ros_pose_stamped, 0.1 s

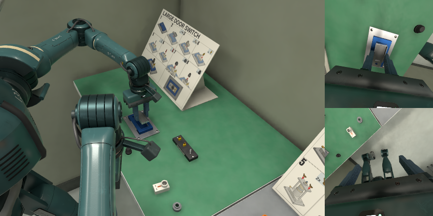R 337 -102 229, 0 0 -100, 0 -100 0, 110. L 388 305 59, 0 -1 -100, -88 -47 0, 29. Base. Camera 415 -424 721, 5 76 -65, 100 -6 1
right_pose: {position: {x: 0.3366, y: -0.1024, z: 0.2288}, orientation: {x: -1.000, y: 0.000, z: 0.000, w: 0.001}}
right_gripper: {position: 0.1100}
left_pose: {position: {x: 0.3882, y: 0.3049, z: 0.0592}, orientation: {x: 0.856, y: -0.517, z: 0.002, w: 0.002}}
left_gripper: {position: 0.0288}
base: {forward: 0.0000, left: 0.0000, turn_left: 0.000}

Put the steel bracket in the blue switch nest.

right_pose: {position: {x: 0.3370, y: -0.1025, z: 0.2287}, orientation: {x: -1.000, y: 0.000, z: 0.000, w: 0.001}}
left_pose: {position: {x: 0.3830, y: 0.3051, z: 0.0518}, orientation: {x: 0.849, y: -0.529, z: 0.000, w: 0.002}}
left_gripper: {position: 0.0182}
base: {forward: 0.0003, left: 0.0000, turn_left: 0.000}
